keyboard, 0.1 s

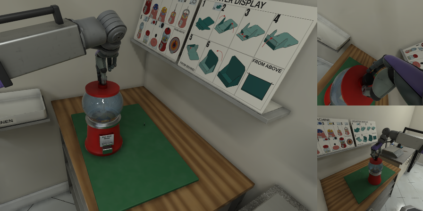R -168 319 693, 1 100 0, -36 0 93, 36, tips 15 22 122, 24 73 123, 6 73 123, -9 32 79, -18 32 70. Base. Camera 646, 6 51 86, 99 -12 0

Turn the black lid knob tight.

> x6 thumb 0 4 0 index 0 -6 0 middle 1 -3 0
